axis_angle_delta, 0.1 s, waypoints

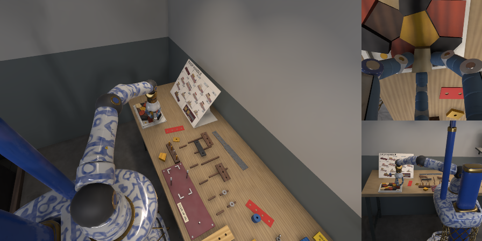R 394 530 44, 2 2 -100, 79 -61 0, 24, tips 0 -20 147, 19 11 146, -15 9 147. Base. Camera 196 -217 842, 32 60 -74, 90 -43 4

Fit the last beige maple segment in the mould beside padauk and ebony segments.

position: 0.0 0.0 0.0; rotation: -0.29 -0.63 0.73 0.7; gripper: 2.8; thumb: 0.0 -0.3 -0.1; index: 0.3 0.2 0.0; middle: -0.2 0.1 0.0
base: 0.0 0.1 0.0
